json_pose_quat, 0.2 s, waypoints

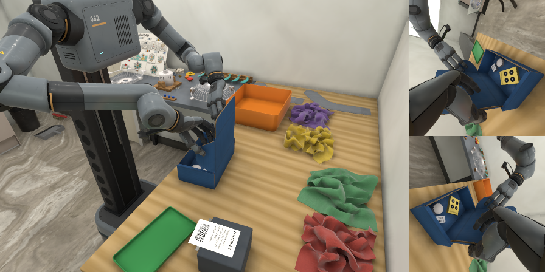R 569 -138 170, 55 10 -83, -17 98 0, 39, tips 17 24 123, 26 76 124, 6 83 124, -16 85 121. L 547 69 168, 56 5 -83, -5 100 2, 48, tips 17 -20 125, 27 -80 126, 6 -88 125, -16 -89 121. Base. Camera 894 -687 639, -42 72 -55, 88 48 -4
{"right": {"position": [0.569, -0.138, 0.170], "rotation": [0.292, -0.084, 0.952, 0.025], "gripper": 0.039, "thumb": [0.017, 0.024, 0.123], "index": [0.026, 0.076, 0.124], "middle": [0.006, 0.083, 0.124], "ring": [-0.016, 0.085, 0.121]}, "left": {"position": [0.547, 0.069, 0.168], "rotation": [0.291, -0.020, 0.956, 0.018], "gripper": 0.048, "thumb": [0.017, -0.020, 0.125], "index": [0.027, -0.080, 0.126], "middle": [0.006, -0.088, 0.125], "ring": [-0.016, -0.089, 0.121]}, "base": [0.000, 0.000, 0.000]}

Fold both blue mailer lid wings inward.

{"right": {"position": [0.567, -0.138, 0.169], "rotation": [0.292, -0.059, 0.954, 0.017], "gripper": 0.016, "thumb": [0.019, 0.037, 0.120], "index": [0.026, 0.067, 0.123], "middle": [0.006, 0.072, 0.124], "ring": [-0.015, 0.072, 0.121]}, "left": {"position": [0.545, 0.067, 0.168], "rotation": [0.290, -0.049, 0.955, 0.027], "gripper": 0.020, "thumb": [0.019, -0.039, 0.120], "index": [0.026, -0.064, 0.123], "middle": [0.006, -0.073, 0.124], "ring": [-0.015, -0.075, 0.121]}}
